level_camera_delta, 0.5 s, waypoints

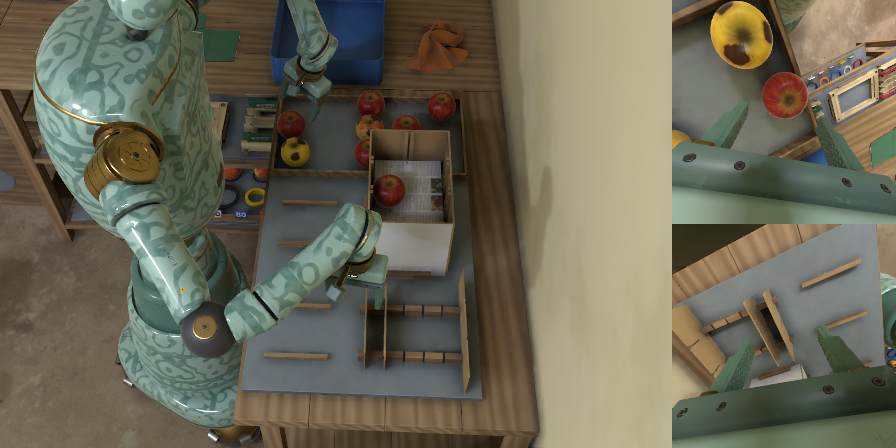R 11 1248 801, -1 100 0, -98 -1 21, 78. L -118 1340 1415, -26 96 9, -74 -26 62, 84. Base. Camera 1454, -2 79 62, 100 2 0

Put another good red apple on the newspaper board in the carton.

R500500500 L477569503500500500500 B500500500
